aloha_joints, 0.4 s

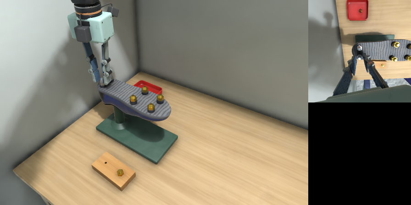R joints -27 51 13 51 -11 79 10, 578 345 213, 0 -1 -100, 46 -89 0, 25. Torso joints 356. Base. Camera 322 -182 580, 51 57 -64, 74 -67 -1
[-0.463, 0.893, 0.230, 0.898, -0.185, 1.373, 0.167, 0.18, 0.356, 0.000, 0.000, 0.000]

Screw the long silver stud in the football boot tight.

[-0.464, 0.898, 0.225, 0.910, -0.181, 1.357, 0.187, 0.00, 0.356, 0.000, 0.000, 0.000]
